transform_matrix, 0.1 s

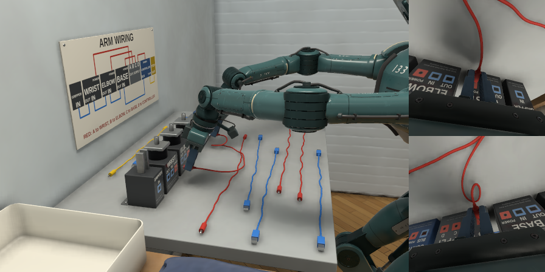R 649 -112 60, 34 -1 -94, 4 100 0, 11. L 648 174 59, 34 3 -94, -7 100 1, 11. Base. Camera 326 1067 483, 28 -90 -34, -96 -28 -3
right matrix: -0.941 0.043 0.337 0.649 0.041 0.999 -0.014 -0.112 -0.337 0.001 -0.941 0.060; gripper: 0.011
left matrix: -0.938 -0.073 0.339 0.648 -0.065 0.997 0.035 0.174 -0.341 0.011 -0.940 0.059; gripper: 0.011
base: 0.000 0.000 0.000

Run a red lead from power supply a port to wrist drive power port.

right matrix: -0.941 -0.020 0.338 0.652 -0.018 1.000 0.009 -0.113 -0.338 0.002 -0.941 0.053; gripper: 0.000
left matrix: -0.938 -0.012 0.346 0.650 -0.010 1.000 0.008 0.173 -0.346 0.005 -0.938 0.051; gripper: 0.000
